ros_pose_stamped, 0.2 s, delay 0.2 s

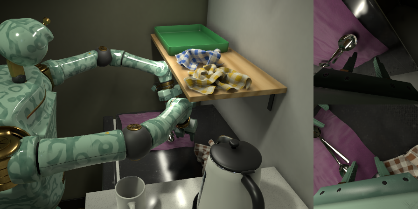R 645 89 26, 27 38 -89, 82 -58 0, 51. L 661 292 28, 21 -35 -91, 87 50 1, 49. Base. Camera 348 -768 679, 18 86 -48, 98 -21 -1
right_pose: {position: {x: 0.6455, y: 0.0885, z: 0.0258}, orientation: {x: -0.863, y: -0.447, z: -0.210, w: 0.109}}
right_gripper: {position: 0.0510}
left_pose: {position: {x: 0.6615, y: 0.2918, z: 0.0281}, orientation: {x: 0.490, y: 0.846, z: -0.102, w: 0.185}}
left_gripper: {position: 0.0490}
base: {forward: 0.0000, left: 0.0000, turn_left: 0.000}

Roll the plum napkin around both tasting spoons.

right_pose: {position: {x: 0.6465, y: 0.0883, z: 0.0235}, orientation: {x: -0.863, y: -0.446, z: -0.212, w: 0.108}}
left_pose: {position: {x: 0.6621, y: 0.2920, z: 0.0263}, orientation: {x: 0.490, y: 0.846, z: -0.101, w: 0.185}}
base: {forward: 0.0002, left: 0.0000, turn_left: 0.000}
